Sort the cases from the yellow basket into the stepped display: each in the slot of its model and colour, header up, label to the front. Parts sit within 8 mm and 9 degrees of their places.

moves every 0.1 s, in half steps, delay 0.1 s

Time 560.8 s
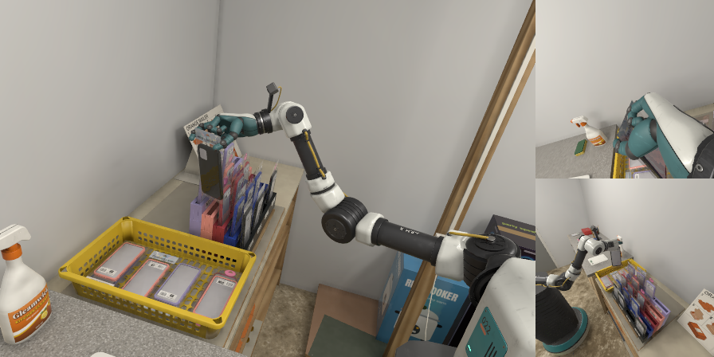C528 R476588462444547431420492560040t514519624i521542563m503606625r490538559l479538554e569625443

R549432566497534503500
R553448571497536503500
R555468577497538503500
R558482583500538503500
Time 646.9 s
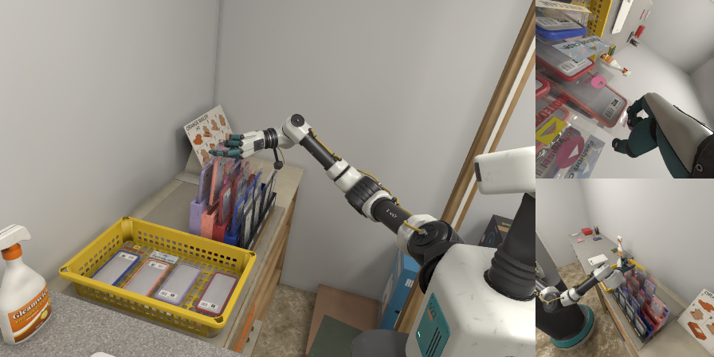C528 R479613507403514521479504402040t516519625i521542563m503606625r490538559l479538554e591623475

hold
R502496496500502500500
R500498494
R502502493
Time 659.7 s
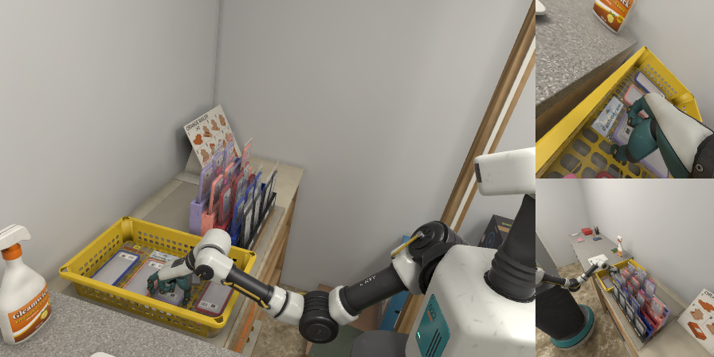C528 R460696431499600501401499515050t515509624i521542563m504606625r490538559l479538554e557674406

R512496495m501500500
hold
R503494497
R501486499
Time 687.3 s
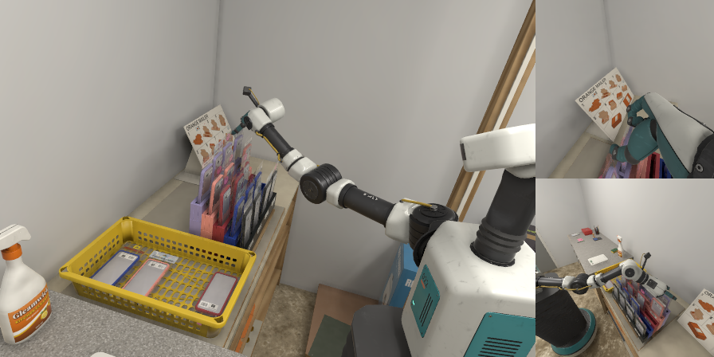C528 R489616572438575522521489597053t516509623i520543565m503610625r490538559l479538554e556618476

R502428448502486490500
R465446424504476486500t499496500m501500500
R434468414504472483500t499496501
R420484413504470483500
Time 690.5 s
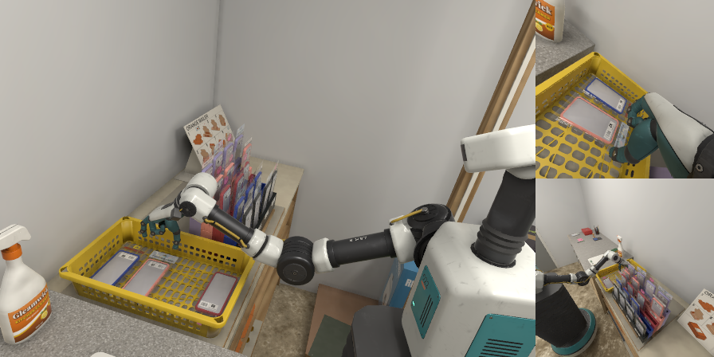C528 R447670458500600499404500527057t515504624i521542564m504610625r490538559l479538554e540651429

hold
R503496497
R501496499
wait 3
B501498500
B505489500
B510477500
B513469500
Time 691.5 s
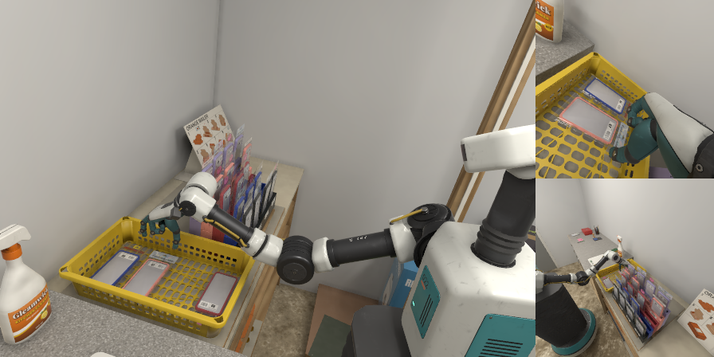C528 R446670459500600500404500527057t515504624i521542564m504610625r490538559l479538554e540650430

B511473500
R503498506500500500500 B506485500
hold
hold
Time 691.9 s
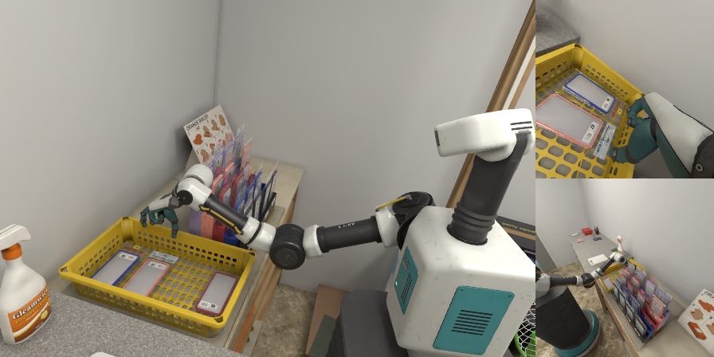C528 R442672474500600498404501527057t515504624i521542564m504610625r490538559l479538554e536650441

hold
hold
hold
R500502508
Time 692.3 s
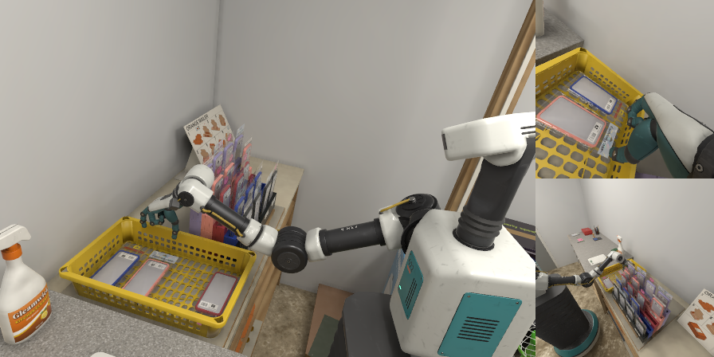C528 R443670469500600500404500527057t515504624i521542564m504610625r490538559l479538554e537650440

hold
hold
hold
hold
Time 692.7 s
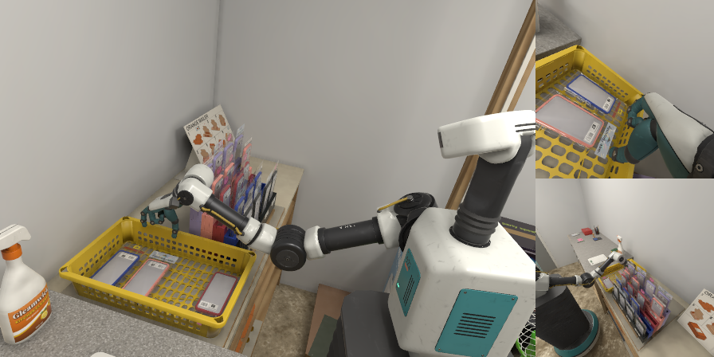C528 R443670471500600499404500527057t515504624i521542564m504610625r490538559l479538554e537650441

R507510499500494500500
R514526501501488501500
R516548499501484501500
R514558498501484501500
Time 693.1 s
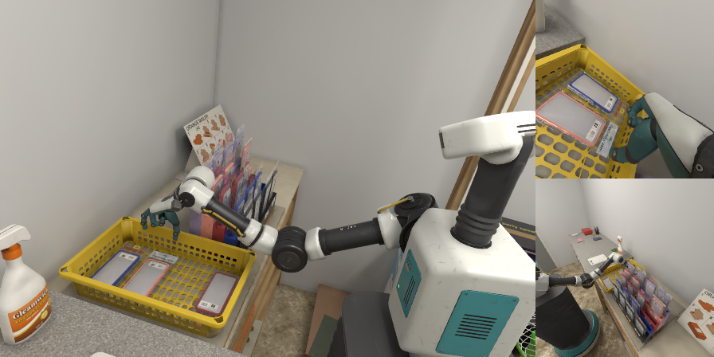C528 R444673471500600500403500523057t515504624i521542564m504610625r490538559l479538554e538652441

R509568498
R504570496
R502560496
R500548497
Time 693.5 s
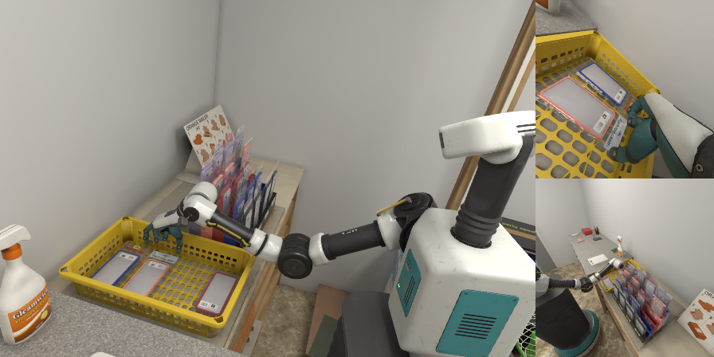C528 R446687471500600500401500516057t515504624i521542564m504610625r490538559l479538554e542658442

R501534499
R503524497
R503512497
R501506499
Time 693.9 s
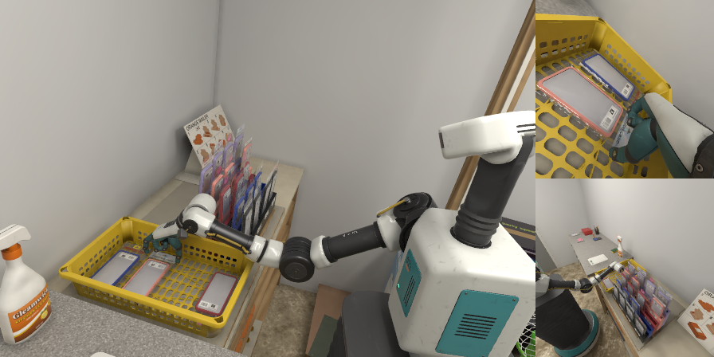C528 R445695471499600500401499516057t515504624i521542564m504610625r490538559l479538554e544660442

R501500499
hold
hold
Rt500510500m500490501
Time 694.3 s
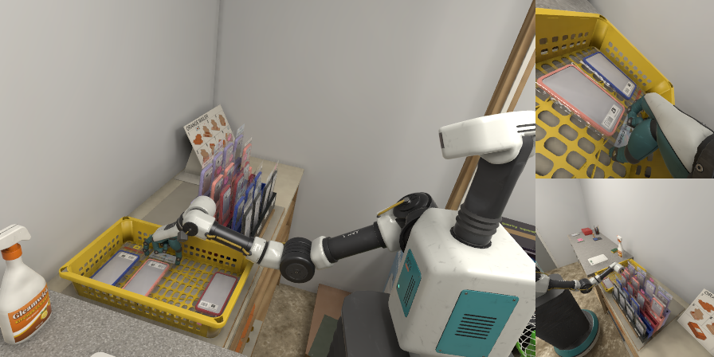C528 R445697471499600500401499516057t515504624i521542564m504610625r490538559l479538554e544660442

Rm500489502
Rm500489501
Rt499508500m500489501
Rt499508500m500489500
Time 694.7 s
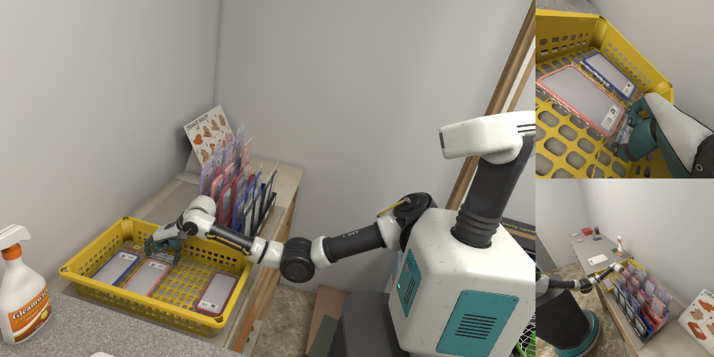C528 R445696471499600500401499516043t515513624i521542564m504600627r490538559l479538554e544660442

Rm500489500
hold
Rt500508500
hold
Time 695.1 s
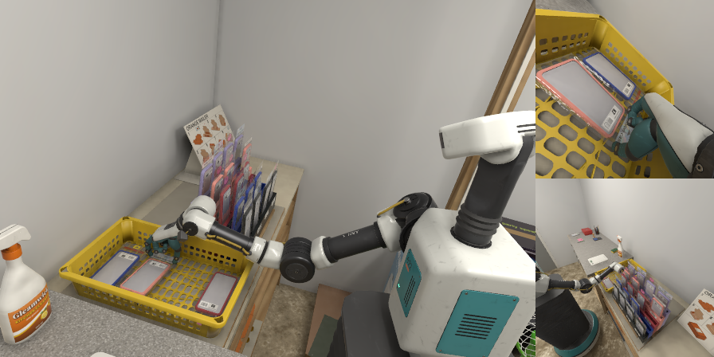C528 R445696471499600500401499516041t514514625i521542564m503598627r490538559l479538554e544660442

Rt501509499
hold
hold
Rt501496500m501494499
Rt501489500
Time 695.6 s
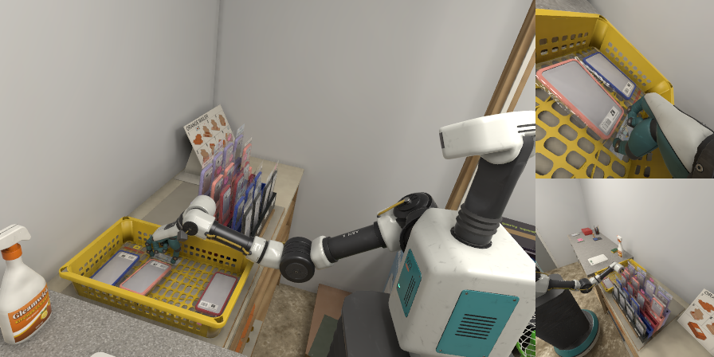C528 R445696471500600500401500516032t515520624i521542564m503593627r490538559l479538554e544660442

Rt501485500m502496499
Rt500487500m501497499
Rt500493500m500499499
Rt499501500
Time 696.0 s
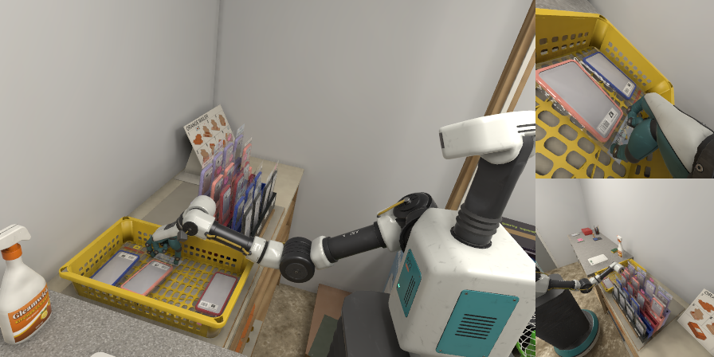C528 R445696471500600500401500516042t516508624i521542564m505588625r490538559l479538554e544660442

Rt498510501m499502500
Rt497512501
Rt497512501
Rt499513500
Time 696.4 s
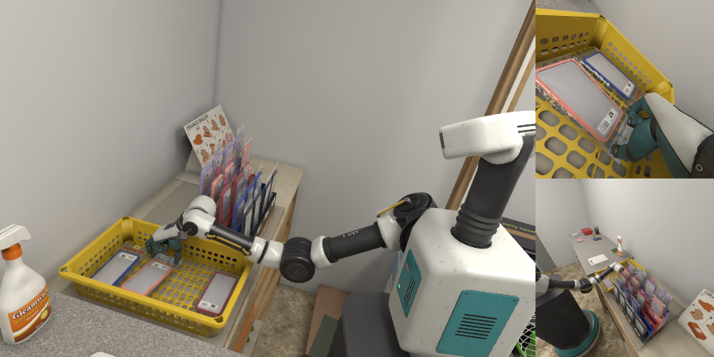C528 R446696471500600500401500516039t513512625i521542564m504589625r490538559l479538554e544660442

Rt502509500
Rt505504500
Rt508495500
Rt508488499
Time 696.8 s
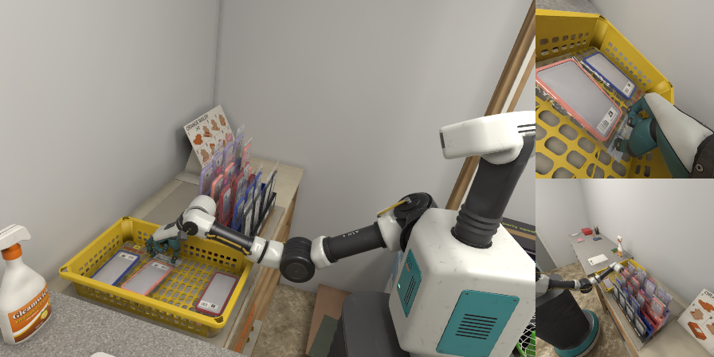C528 R446696471500600500401500516030t513521625i521542564m504590625r490538559l479538554e544660442

Rt508484498
Rt504486499
Rt498492499
Rt493497500
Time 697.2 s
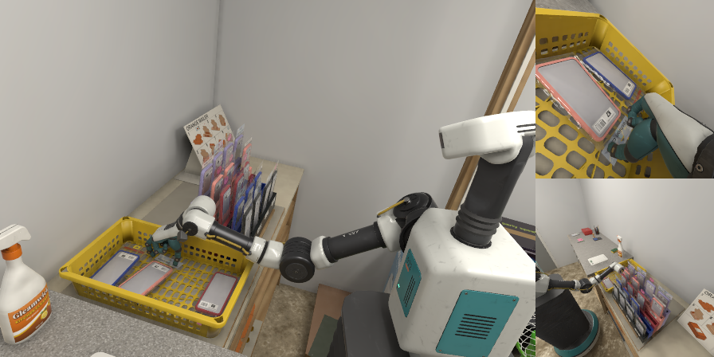C528 R445697471500600500401500516043t522508624i521542564m504590625r490538559l479538554e544660442

Rt490506500
Rt490510500
Rt492509500
Rt496506500
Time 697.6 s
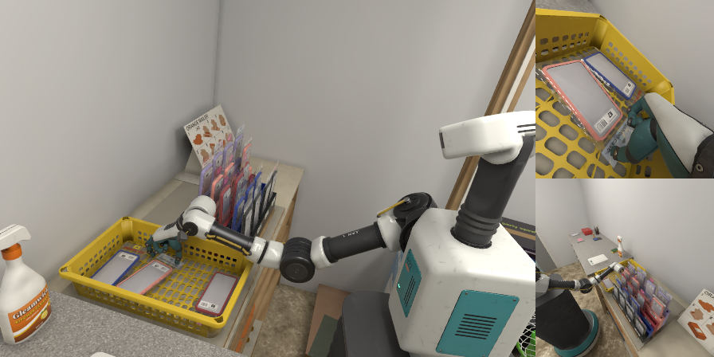C528 R446697471500600500401500516042t512509624i521542564m504590625r490538559l479538554e544660442

R501492499t501502500
R501482499t506500501
R501474499
R501478499
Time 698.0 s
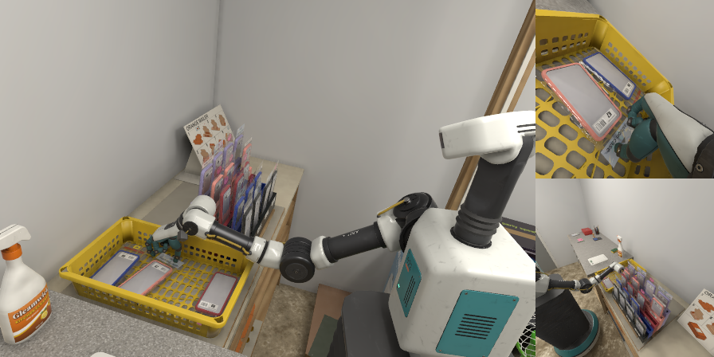C528 R446696471500600500401500516037t510514624i521542564m504590625r490538559l479538554e544660442

Rt499501500
Rt497501499
Rt496501499
Rt497499499m500504500
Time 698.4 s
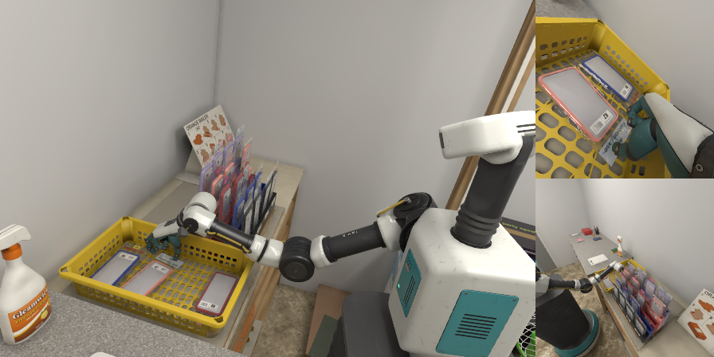C528 R446693471499600500401499516037t513514624i521542564m504590625r490538559l479538554e544660442

Rt502495500m500510500
Rt504495501m500510500
Rm500510500
Rm500507500
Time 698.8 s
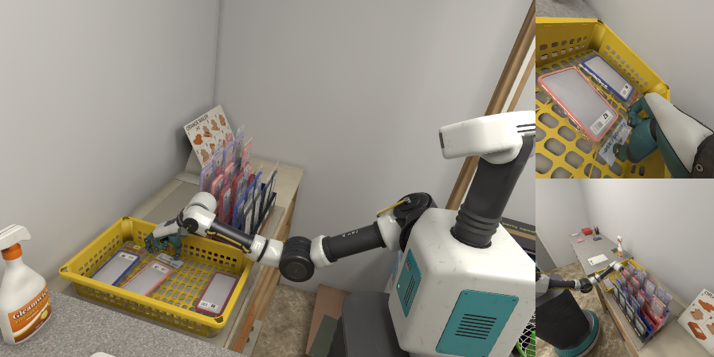C528 R445693471499600500401499516044t513511624i521542564m504598625r490538559l479538554e544660442

Rt501500500m500506500
hold
hold
hold
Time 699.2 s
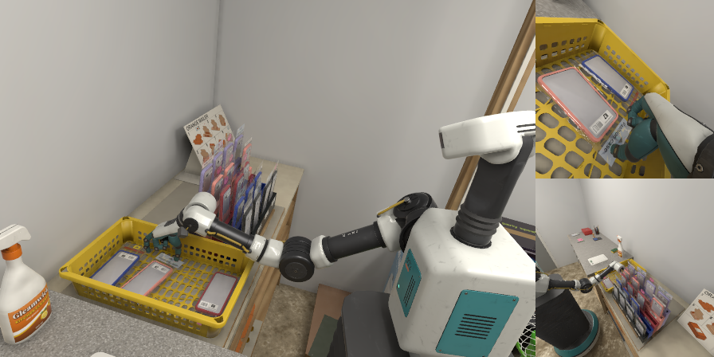C528 R445693471499600500401499516049t515510624i521542564m504606625r490538559l479538554e544660442

hold
R506494495500504500500
R510492491500508500500
R518496487500514500500
R521500484500518500500
R519502485500520500500
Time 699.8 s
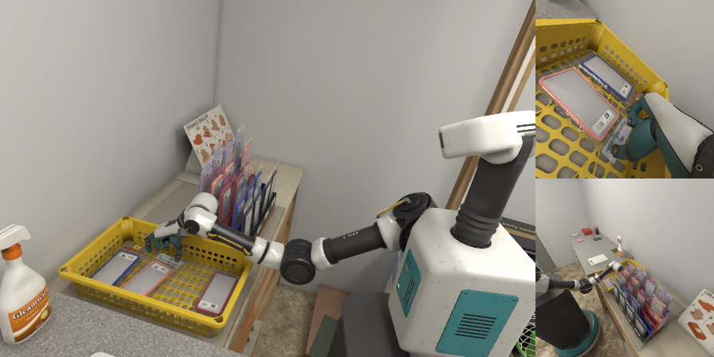C528 R447693470499600500402499521049t515510624i521542564m504606625r490538559l479538554e545662440

R516500488500516500500
R510506493501510499500
R506514497
R503514497
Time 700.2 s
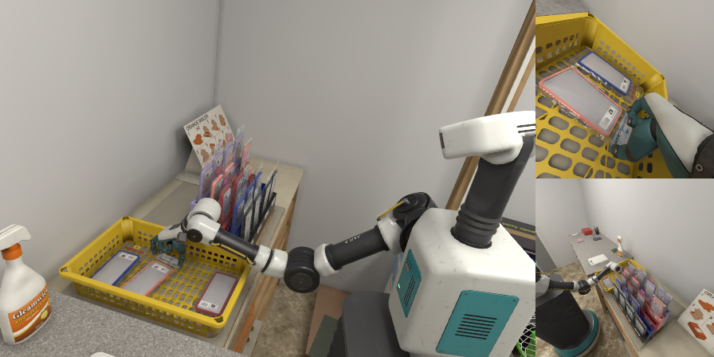C528 R450694468499600500405499532049t515510624i521542564m504606625r490538559l479538554e547665437

R500506497
R500500497
hold
R503498497
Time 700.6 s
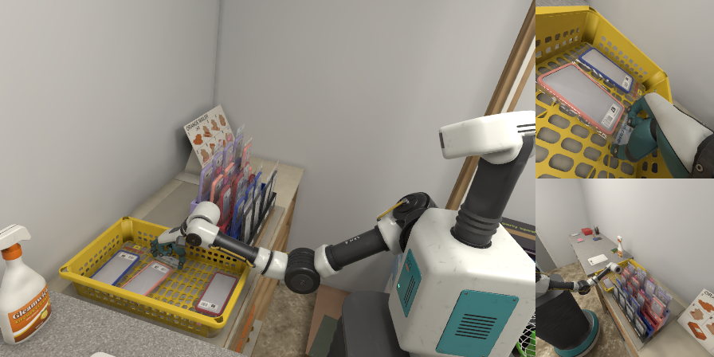C528 R450697468500600501405500532050t515510624i521542564m504606625r490538559l479538554e548665437

Rm501501501
hold
Rm501500501
Rm501498500
Rm500497499
hold
R501498499m499497499
Rt501500500m498498500
Rm498498501
Rt501501500m498499502
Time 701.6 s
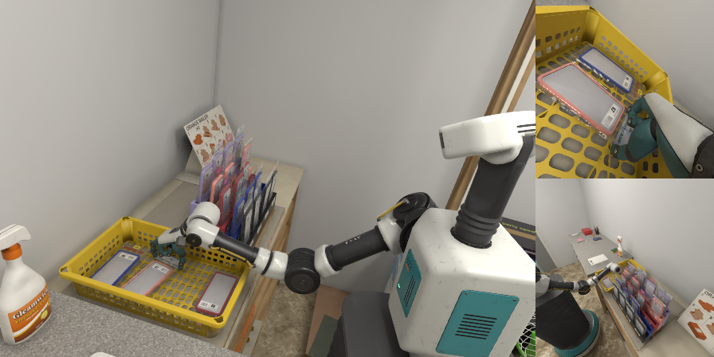C528 R450697467500600501405500532050t515509624i521542564m504606624r490538559l479538554e548665437

Rt501511500m500489501
Rt501516499
Rt500519499
Rt499516498m501495500
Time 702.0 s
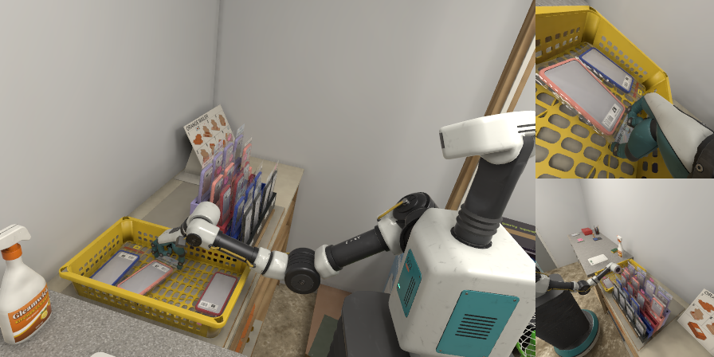C528 R450697468500600501405500532042t516514624i521542564m503600626r490538559l479538554e548665437

hold
Rt498511498
Rt498507499
hold
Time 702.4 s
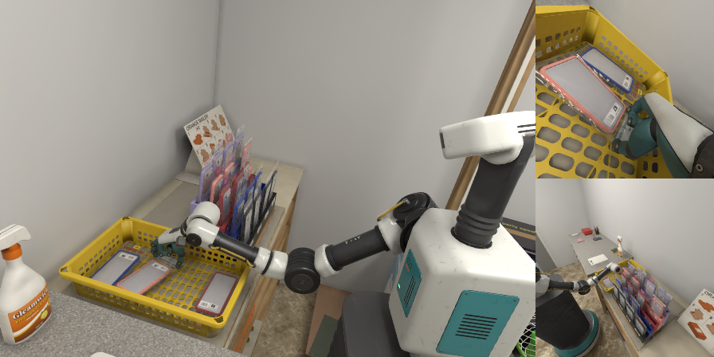C528 R450697468500600501405500532040t515518624i521542564m503604625r490538559l479538554e548665437

hold
hold
Rt502493500m501489501
Rt503490500
Rt504488499
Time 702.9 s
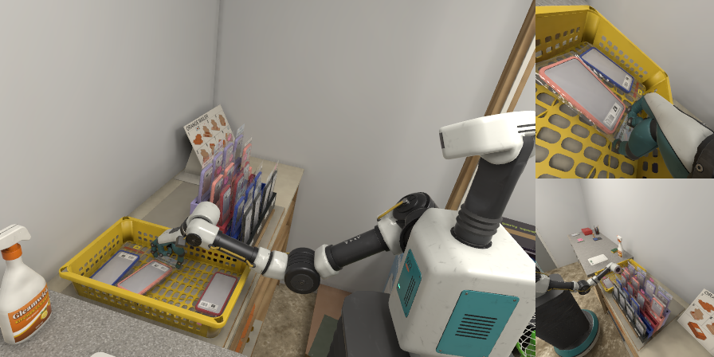C528 R450697468500600501405500532040t514517624i521542564m503603625r490538559l479538554e548665437

hold
Rt500499499m500495500
Rt498506500m500494500
R502498496t498508501
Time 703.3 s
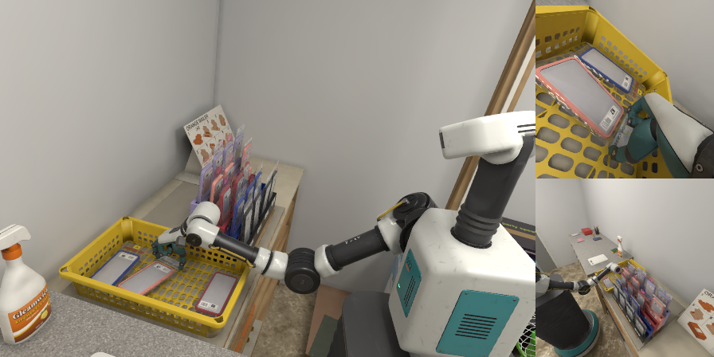C528 R450697468500600501405500532047t518506624i521542564m504594626r490538559l479538554e548665437

Rt498508501m501496500
Rt497514501
Rt496516500
Rt496518499
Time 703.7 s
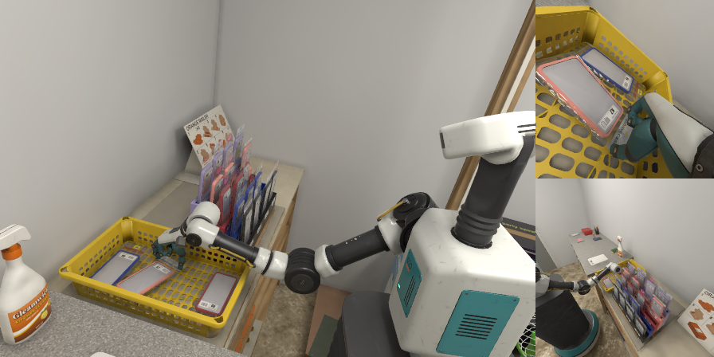C528 R450697467500600501405500532043t516509625i521542564m504593626r490538559l479538554e548665437

Rt498516498
Rt502507498
Rt506495500
R503496497
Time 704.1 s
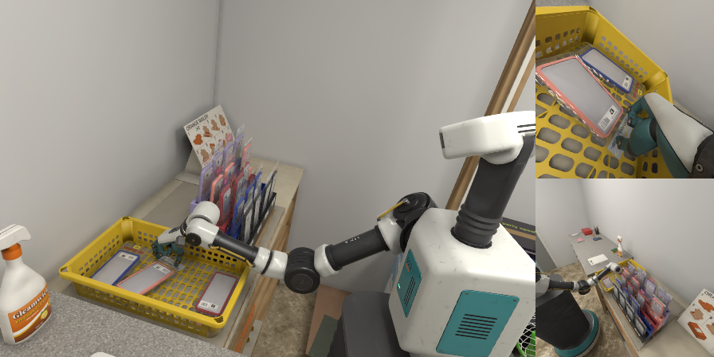C528 R450697467500600501405500532025t511527623i521542564m505593626r490538559l479538554e547665437

R503494497t503484501
R503490497t502481500
R501486499t502484500
R501484499t500488499
